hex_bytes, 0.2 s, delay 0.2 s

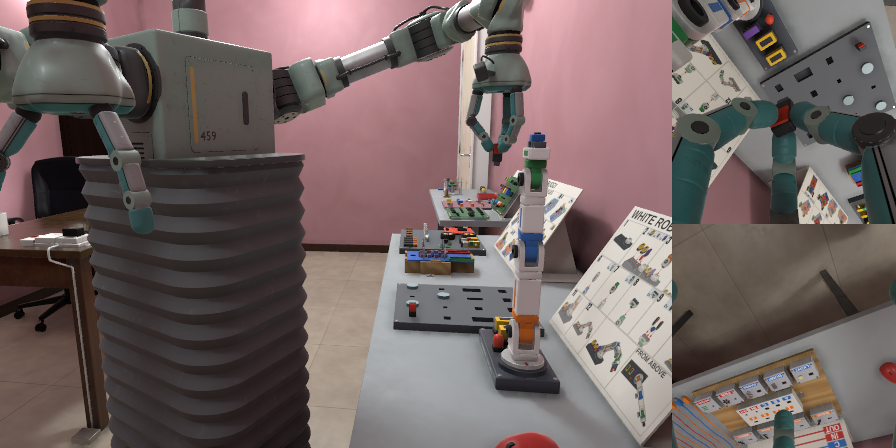R -232 64 427, 0 100 0, 90 0 44, 142, tips 0 -82 147, 71 41 147, -71 41 147. L 285 16 823, 0 100 1, -99 -1 17, 11, tips 0 13 146, 12 -7 146, -12 -7 147. Base. Camera 413, 0 18 98, 100 2 0

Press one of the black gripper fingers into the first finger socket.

7FE7FB80280080080000080080080080080080080080080095673E6F2800800800FFF800800800800800800800800800800800800
